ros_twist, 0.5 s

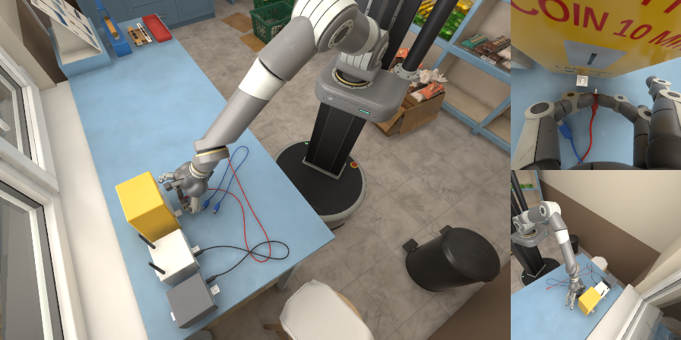R 705 -305 792, 35 -36 -87, -41 -89 21, 4, tips 0 -15 159, 30 94 177, 0 12 160, -30 93 177. Camera 896 117 1561, -46 -29 -84, -53 85 0

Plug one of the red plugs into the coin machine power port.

twist: {linear: {x: 0.022, y: -0.016, z: 0.001}, angular: {x: 0.02, y: 0.05, z: 0.00}}
gripper: {position: 0.000}
thumb: {thumb_x: 0.000, thumb_y: 0.000, thumb_z: 0.000}
index: {index_x: 0.000, index_y: 0.000, index_z: 0.000}
middle: {middle_x: 0.000, middle_y: 0.000, middle_z: 0.000}
ring: {ring_x: 0.000, ring_y: 0.000, ring_z: 0.000}
